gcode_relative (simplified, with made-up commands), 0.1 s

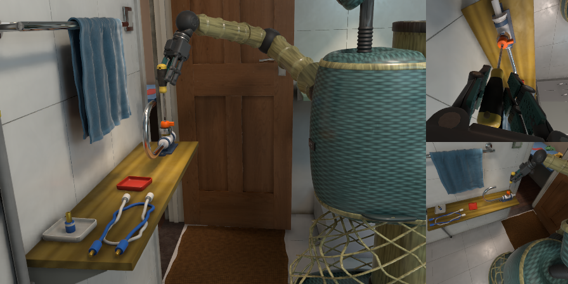R 657 -308 269, 37 39 -85, -71 70 1, 34. Base. Camera 573 1246 457, -5 -96 -27, -100 6 -4

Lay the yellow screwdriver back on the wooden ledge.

G91 G1 X-0.4 Y0.4 Z3.0 A0.0 B0.0 C0.0 S0.0
